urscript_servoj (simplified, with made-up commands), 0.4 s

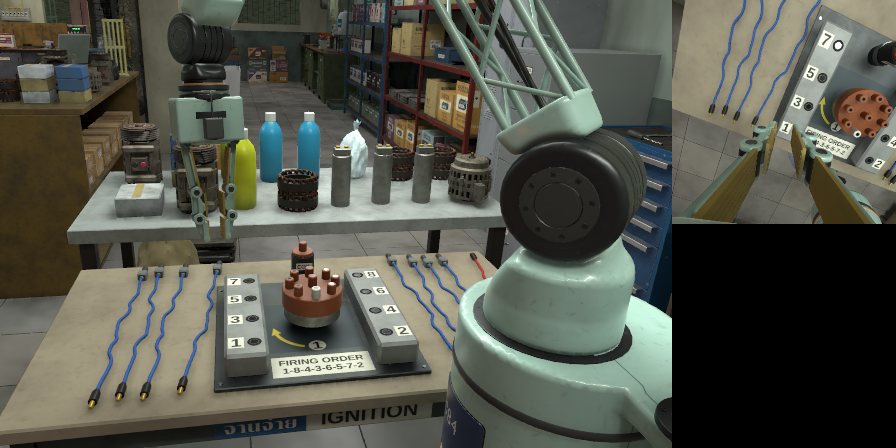R joints 45 32 118 7 37 23, 478 -420 275, -4 14 -99, -96 -27 0, 25. Torso joints 238. Base. Camera 425 583 655, -17 -92 -35, -99 16 3
servoj([0.7916, 0.5559, 2.0630, 0.1150, 0.6490, 0.4064])
rq_move(219)
set_torso([0.238])
set_base([0.000, 0.000, 0.0000])

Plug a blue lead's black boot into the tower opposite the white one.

servoj([0.7918, 0.5554, 2.0636, 0.1130, 0.6482, 0.4068])
set_base([-0.026, -0.001, 0.0000])
